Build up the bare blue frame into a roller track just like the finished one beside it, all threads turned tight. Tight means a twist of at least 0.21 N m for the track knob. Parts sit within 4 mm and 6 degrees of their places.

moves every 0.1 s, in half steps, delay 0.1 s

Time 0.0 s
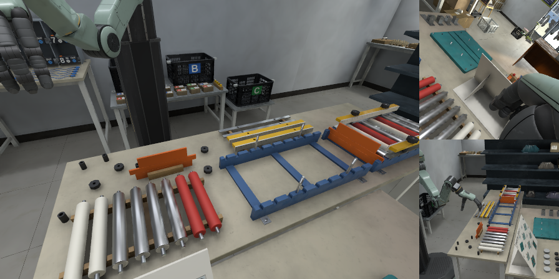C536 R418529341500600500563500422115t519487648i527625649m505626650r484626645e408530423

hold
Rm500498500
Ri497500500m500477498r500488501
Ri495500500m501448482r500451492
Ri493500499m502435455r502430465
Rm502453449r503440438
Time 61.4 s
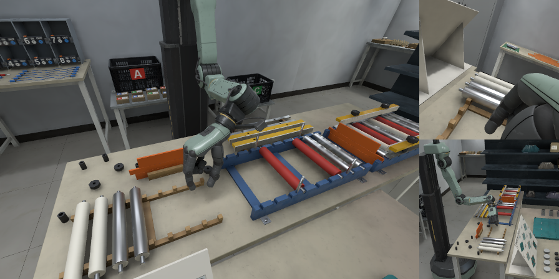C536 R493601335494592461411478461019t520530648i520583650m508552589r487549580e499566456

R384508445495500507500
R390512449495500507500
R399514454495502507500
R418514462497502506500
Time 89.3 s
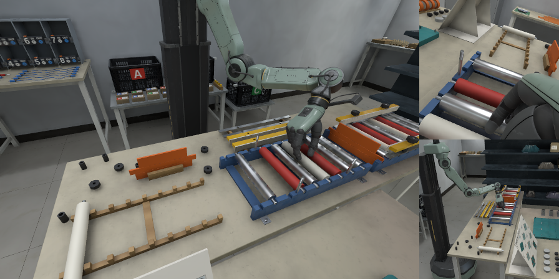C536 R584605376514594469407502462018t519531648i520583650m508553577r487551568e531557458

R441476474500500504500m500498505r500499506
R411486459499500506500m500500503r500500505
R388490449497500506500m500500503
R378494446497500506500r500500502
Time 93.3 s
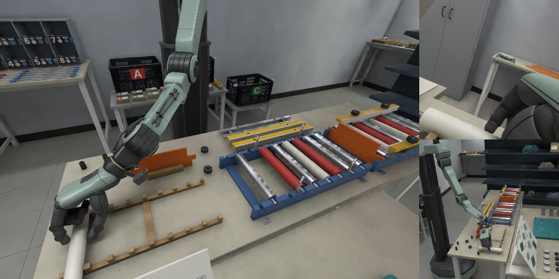C536 R426613305487589457412469463018t519530648i520583650m508552589r487549579e476550426

Ri500499500
Rt500503500i500496500
Rt500504500i500495500
Ri500498500
Rt500501500i500497499
Rt501512497i502486496m500500498r500500498
Rt502523493i504475492m500500496r500500496
Rt503529490i505470489
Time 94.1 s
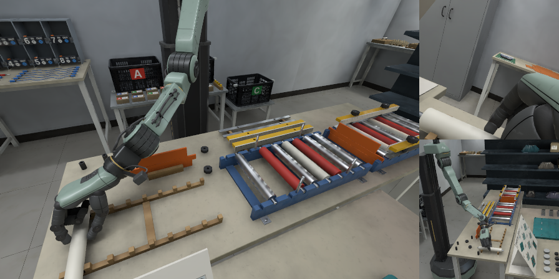C536 R426614305487589457412469463013t519534648i520579650m508552588r487549578e476550426

Rm500500496r500500496
R500494500m500500496r500500497
R500488500m500500496r500500497
R500476500m500500496r500501497
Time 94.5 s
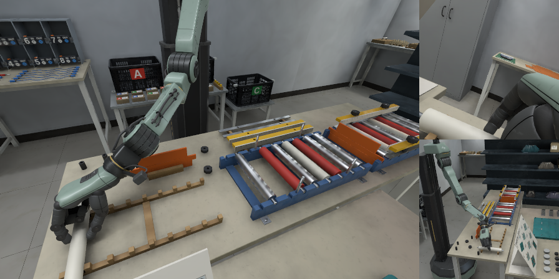C536 R426613305487589457412469463012t519534648i520578650m508553583r487549574e476550426

R502468502
R519460508m500500496r500501497
R540460516502500498500
R571466529501500494500m500501497r500501497
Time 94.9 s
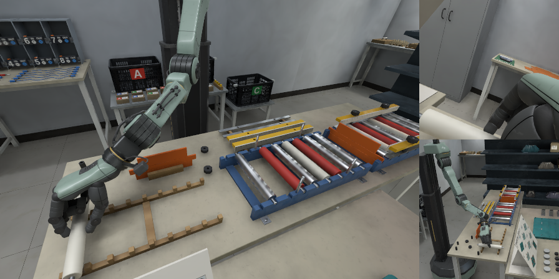C536 R429606306487589457412470463012t519535648i520578650m508553579r487550570e477552428

R599472542501500492500
R614482551503500492500
R618486551505500491500m500501499r499501499
R616490551505500491500
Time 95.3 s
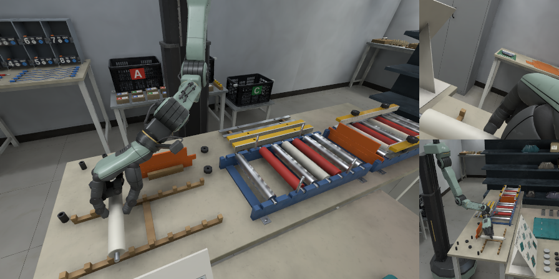C536 R450601316492591459411475463012t519535648i520578650m508554577r487551568e485559439

R618490553505500491500
R618492553505498491500
R620492552505498491500
R620492552505500491500
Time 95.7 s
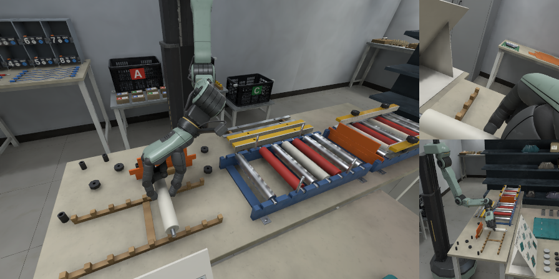C536 R476599328498592462409482462013t519535648i520578650m508554576r486552567e492564449

R620494552505500491500
R618494551505500489500
R618494553505500489500
R620494552505498491500
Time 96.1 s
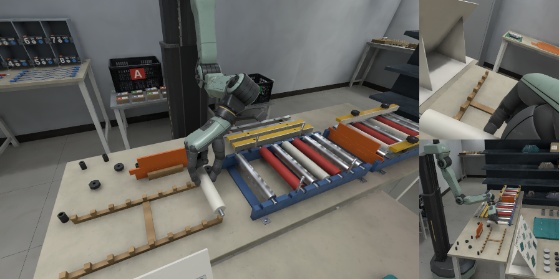C536 R502597339504593464408489462013t519535648i520578650m508554576r486552567e498566455

R620496552505498491500
R620498552505500489500
R618502551505500489500
R609508547503500492500
